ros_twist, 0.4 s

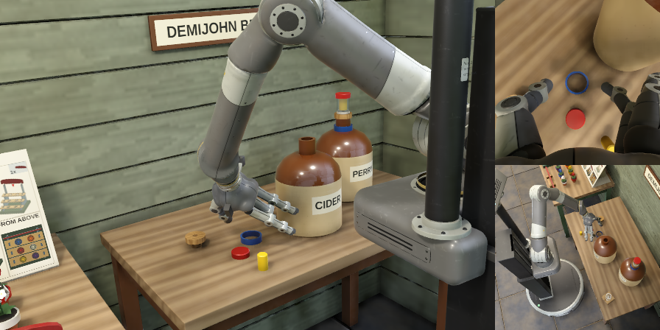R 519 221 73, 41 -43 -81, -72 -69 0, 91, tips 0 -58 176, 30 122 159, 0 56 178, -30 125 157. Camera -585 755 612, 85 -42 -30, -46 -89 -6

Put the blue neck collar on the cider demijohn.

twist: {linear: {x: 0.002, y: -0.002, z: -0.010}, angular: {x: 0.00, y: 0.01, z: -0.01}}
gripper: {position: 0.085}
thumb: {thumb_x: 0.000, thumb_y: 0.015, thumb_z: 0.000}
index: {index_x: 0.000, index_y: 0.000, index_z: 0.000}
middle: {middle_x: 0.000, middle_y: -0.014, middle_z: 0.001}
ring: {ring_x: 0.000, ring_y: 0.000, ring_z: 0.000}
